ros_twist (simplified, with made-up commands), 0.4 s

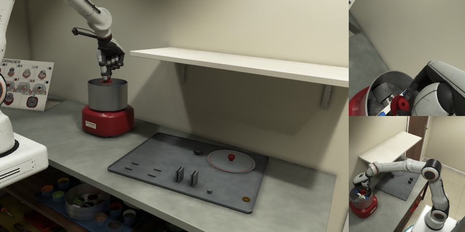R 695 159 1075, -2 -1 -100, 91 42 -2, 13, tips 22 42 177, 22 90 178, 10 63 89, -14 60 80, -31 59 72. Base. Camera -279 -826 1355, 81 49 -32, 54 -84 5

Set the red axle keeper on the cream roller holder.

twist: {linear: {x: 0.034, y: 0.024, z: -0.016}, angular: {x: 0.01, y: 0.01, z: 0.00}}
gripper: {position: 0.000}
thumb: {thumb_x: 0.000, thumb_y: 0.000, thumb_z: 0.000}
index: {index_x: 0.000, index_y: 0.000, index_z: 0.000}
middle: {middle_x: 0.000, middle_y: 0.000, middle_z: 0.000}
ring: {ring_x: 0.000, ring_y: 0.000, ring_z: 0.000}
little: {little_x: 0.000, little_y: 0.000, little_z: 0.000}
cmd_vel: {linear: {x: 0.000, y: 0.000}, angular: {z: 0.000}}
